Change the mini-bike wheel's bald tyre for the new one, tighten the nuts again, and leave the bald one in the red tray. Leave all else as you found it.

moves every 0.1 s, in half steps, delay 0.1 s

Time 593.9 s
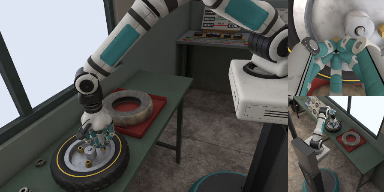C531 R451626388500600500454500589009t500487647i512496646m508510647r493510647l488496647e530501405

R502498501500392500500
R502498501500392500500
R504498501500394500500
R504498501500394500500
R502498501498392499500
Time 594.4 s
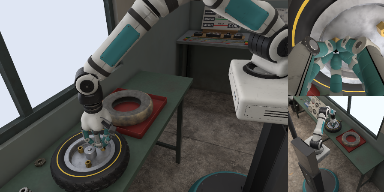C531 R450626388500600501400500509009t500488647i512496646m508510647r493510647l488496647e530501405

R501498503500392500500
R501498503500392500500
R504498501500392500500
R504498501500394500500
R504496501500394500500
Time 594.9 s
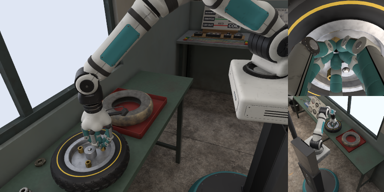C531 R450626388500600500438500421009t500488647i512496646m508510647r493510647l488496647e530501405

R502496501500392500500
R502498501500392500500
R502498501500394500500
R502498501500394500500
R504498501500392500500
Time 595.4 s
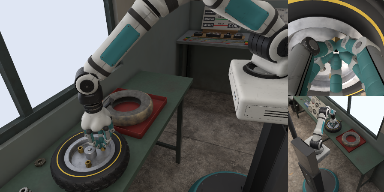C531 R450626388500600500532500405009t500488647i512496646m508510647r493510647l488496647e530501405

R504498501500392500500
R502498501500392500500
R501498503498392499500
R503498503498406499500
R503498503499446502500
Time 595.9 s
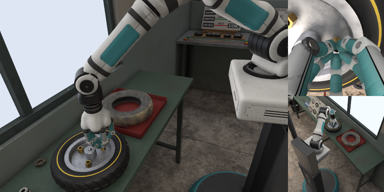C531 R450626387500600500597500475009t500488647i512496646m508510647r493510647l488496647e530501405

hold
R502496501500498500500
R502496501
hold
R504502501
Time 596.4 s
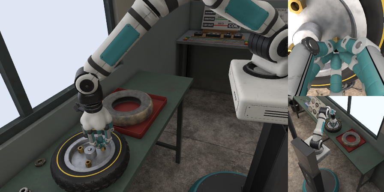C531 R450625388500600500600500499009t500488647i512496646m508510647r493510647l488496647e530501405

R504510501
R502516501500514500500
R502512501500552500500
R504510501500590500500l500499500
R504510501500606500500i499501500m498499500r499499500
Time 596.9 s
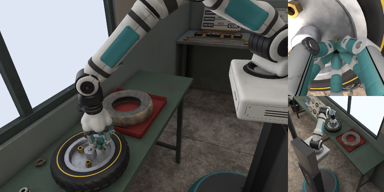C531 R450627387500600500599500483009t500488647i512496646m508510647r494511647l489497647e529502405

R504510501500608500500i498501500
R504508501500608500500
R504508501500610500500r499498500
R504510501501610498500
R504510501501608498500m498500500l500499500
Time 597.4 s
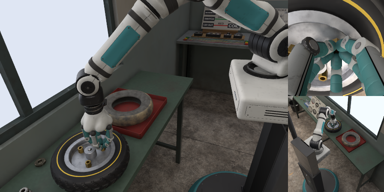C531 R450627388499600500541500409009t500488647i512496647m508510647r493510647l489497647e530502405

R504508501500608500500
R504508501500610500500i498502500m498500500
R504508501500610500500
R504508501500608500500i498502499m498500499
R504508501500608500500r499499499
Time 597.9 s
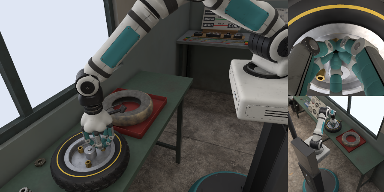C531 R450627388500600500446500416008t500487647i512496647m507509647r493510647l488496647e530502405

R504508501500610500500
R504508501500610500500r500499499
R504508501500608500500
R504508501498608499500i499502499l501500500
R504508501498608499500t500502499
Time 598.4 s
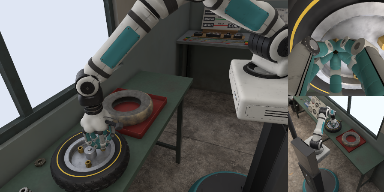C531 R450627388500600501400500500008t500487647i511496647m507509646r492510646l488496647e529502405

R504508501500610500500i499502499m499500500r501499500
R504508500500610500500
R504508500500608500500l502500500
R504508501500608500500
R502508501500608500500r501498499
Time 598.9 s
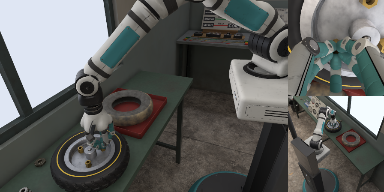C531 R450627388500600500445500583009t500488646i511497646m507510647r492510647l488497647e529502405

R502508501500610500500
R502508501499610502500r502498499
R504508501499610502500m500499500
R504508501500608500500r502497499
R502508501500608500500l502499500
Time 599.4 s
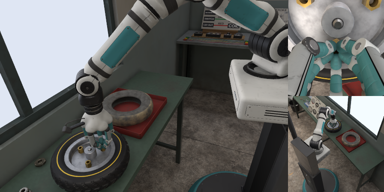C531 R450627388500600500540500592009t500488646i512497646m507510647r493511647l488497647e529502405

R502506501500606500500
R504500501500574500500t500500499
R504492501500528500500t500499500m499498499
R502490501500472500500i498500499
R502492501499424502500i499500500m499499499r500499499
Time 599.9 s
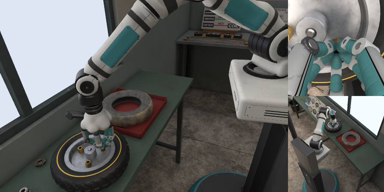C531 R451627388501600500590500543009t500488646i512497647m507510647r493510647l489496647e530502405

R504496501499398502500t500501500l500500499
R504496501500392500500r500501500
R502498501500392500500
R502498501500394500500
R503498503500394500500
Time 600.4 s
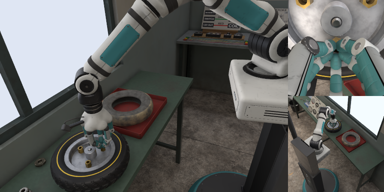C531 R450626387500600500526500597009t500487647i512496647m507510647r493510647l488496647e530501405

R503498503500392500500
R502498501500392500500r500499500
R502498501498394499500
R502498501498394499500
R503498503500392500500
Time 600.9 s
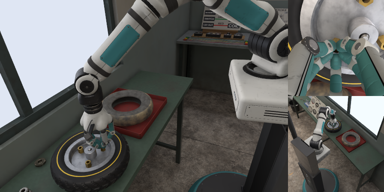C531 R451626387500600500434500575009t500487647i512496647m507510647r492510647l488496647e530501405

R502498501500392500500
R502498501500392500500
R502498501500392500500
R504498501500394500500
R504498501498394499500
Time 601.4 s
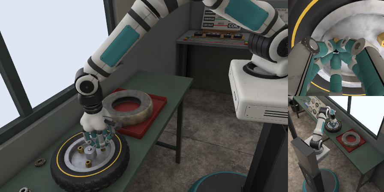C531 R450626388500600501401500485009t500487647i512496647m507510647r492510647l488496647e530501405

R502498501498392499500
R501496503500392500500
R502498501499394502500
R504498501499394502500
R504498501500392500500
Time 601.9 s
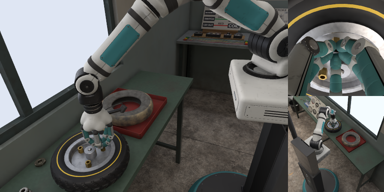C531 R450626387500600500458500409009t500487647i512496647m507510647r492510647l488496647e530501405

R502496501500392500500
R502498501500392500500
R504498501500392500500
R504498501500394500500
R502498501500394500500
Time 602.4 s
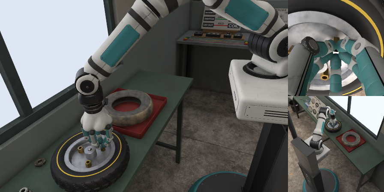C531 R451626387500600500554500416009t500487647i512496647m507510647r492510647l488496647e530501405

R501498503500392500500
R501498503500392500500
R504498501499412502500
R504498501499454502500
hold
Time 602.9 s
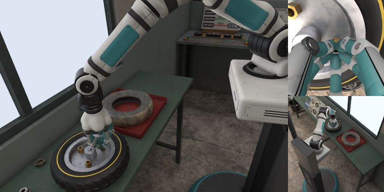C531 R450626388500600500600500493009t500487647i512496647m507510647r492510647l488496647e530501405

hold
R502512501
R502524501498508499500
R502520501499544497500
R504520500501584498500m501499500
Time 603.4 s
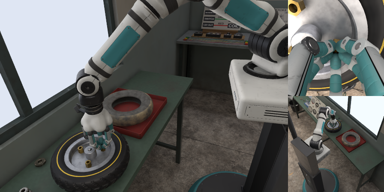C531 R450627388499600500600501497009t500488647i511497646m506510646r492510647l488496647e530502405

R504518500500604500500i501500501m501499501r501500499
R504518500500608500500l501500500
R503518499498610499500r501499499
R503518499498610499500i501501501
R502518501500610500500
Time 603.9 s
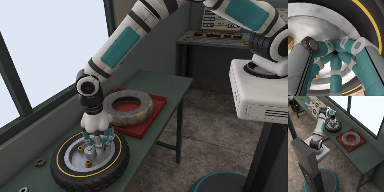C531 R450627388500600500561500421009t500487647i511495646m507509646r492511647l488496647e529502405

R502518501500610500500i501502501
R502518501500608500500
R502518501500608500500m500501501
R502518501499610502500
R502518501499610502500r499500501
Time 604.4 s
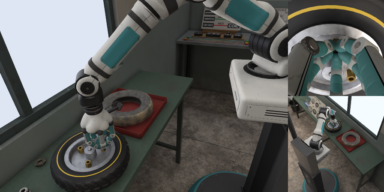C531 R450627388500600500468500405008t500487647i511495646m507509646r494509646l488496647e529503405

R502518501500610500500i502503502m501502502l501501500
R504518501500608500500i502504502
R504518501500608500500
R504518501500610500500
R504518501500610500500i504504502m502502502l502501499
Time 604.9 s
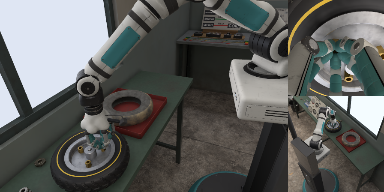C531 R450627387500600500403500476009t500487647i510495646m506509646r492510647l488496647e529502405

R504518501500608500500
R504516501500608500500i499501499m501504502
R504516500498610499500i497500498m501504501
R504516500498610499500l503496500
R504514500500610500500t500501500i496499498r500497499
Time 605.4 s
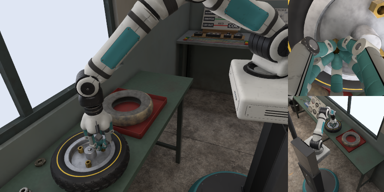C531 R450628388500600501427499568011t500488647i514497648m508511648r493512648l487500646e529503405

R503514499500610500500i498503498m498501499r499496498l503495500
R500514500500610500500i499504498m497499498l502494500
R498514506500610500500t500502498i502508498m495497497r499494497l502496500
R496514505498612499500i503504500m494495497r499493498l500497500
R498512506501612498500t500502499i504505501m493495497r500493498l499500501
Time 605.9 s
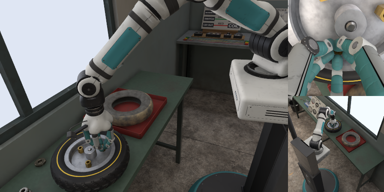C531 R451628387499600500516500599016t500485648i508491646m512514649r493513647l490496646e529502405

R500512506501610498500i505506501m491494496
R503510503501608498500t500500499i503505501m492497497r503497498l500502500
R501500503501584498500t500502499i494507496m491491494r506493496l508503496
R500486504501542498500t500505496i487510491m490486490r508489492l513503492
R502482505t500508495i481510487m489483488r511486489l517504489
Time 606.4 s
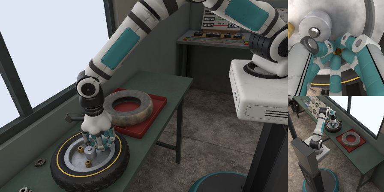C531 R451628387500600500588500547013t500487646i515493648m510513648r490511648l487496647e529503405

Rt500506497i490503494m492490493r508491493l511504493
Ri493503496
Rt500506497i491503495m494491494r507492494l510504494
Rt500507496i490503494m493490493r507491493l511504493
R502486501t500498501i499500500m499498499r502498499l502501499
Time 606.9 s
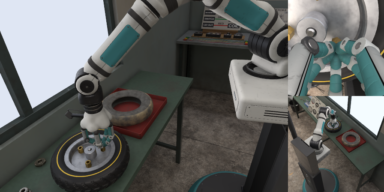C531 R451626388500600500591500542004t500490645i509497644m506508645r494508645l491497645e530501405

R502468501t500465510i532490510m519526509r481526509l469490509
R502448501499494504500t500435506i566479506m541556505r460556505l435479505
R500436500498484512500t500432500i572477499m545561499r456561499l427477499
R495428496498476516500t500451492i551483493
R488428491497472520500t500476493l474492493
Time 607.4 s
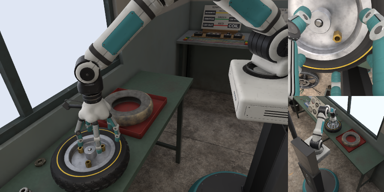C531 R450615387495600499587505549132t500425651i570477652m543560652r457559652l430477652e534495406

R477430487498470521500i509497497
R470434484500470522500t500498499m502503499r498503499
R467438481500470522500
R469440481502470522500
R472446483502474522500
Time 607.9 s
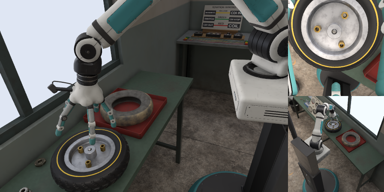C531 R442597383477597494568521571158t500410646i586472647m553573646r447573647l415472647e543486407

R477454487502478518500
R486470492500486511500
hold
hold
R504498501
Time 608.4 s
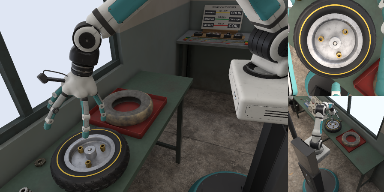C531 R437589380467594492555526579158t500410646i586472647m553573646r447573647l415472647e546484407

hold
hold
hold
hold
hold
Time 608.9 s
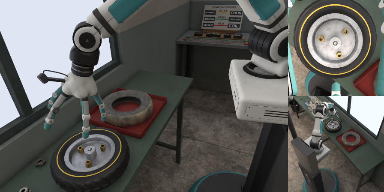C531 R437589380467594492555526579158t500410646i586472647m553573646r447573647l415472647e546483407

hold
hold
hold
hold
hold
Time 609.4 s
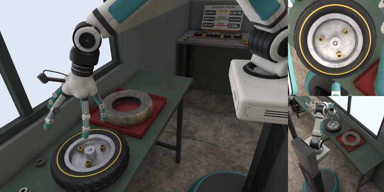C531 R437589380467594492555526579158t500410646i586472647m553573646r447573647l415472647e546483407

done
